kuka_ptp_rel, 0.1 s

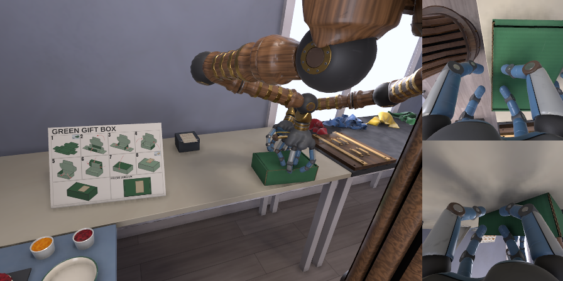R joints 40 65 -101 68 117 -76 -148, 653 -120 51, -39 59 -71, -86 3 50, 50, tips 0 -35 179, 34 0 179, 1 34 179, -35 0 179. L joints 16 81 -113 118 70 -74 -36, 446 -62 97, 1 0 -100, 79 61 0, 61, tips 0 40 179, 41 0 179, 0 -40 179, -40 0 179. Torso joints 397. Base. Camera -253 597 632, 84 -32 -44, -34 -94 4

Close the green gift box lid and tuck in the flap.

R: PTP_REL {A1 -0.29, A2 0.62, A3 -0.03, A4 -0.71, A5 0.77, A6 -0.35, A7 -0.48}
R: GRIP(47.7)
R: SET_thumb({thumb_x 0.0, thumb_y 3.4, thumb_z -0.2})
R: SET_index({index_x -3.6, index_y 0.0, index_z 0.0})
R: SET_middle({middle_x -0.3, middle_y -3.2, middle_z -0.1})
R: SET_ring({ring_x 2.6, ring_y -0.2, ring_z -0.2})
L: PTP_REL {A1 0.15, A2 0.51, A3 0.54, A4 0.53, A5 0.60, A6 -0.34, A7 0.08}
L: GRIP(59.1)
L: SET_thumb({thumb_x 0.0, thumb_y -3.5, thumb_z -0.1})
L: SET_index({index_x -2.6, index_y 0.0, index_z 0.0})
L: SET_middle({middle_x 0.0, middle_y 3.0, middle_z 0.0})
L: SET_ring({ring_x 2.6, ring_y -0.1, ring_z 0.0})
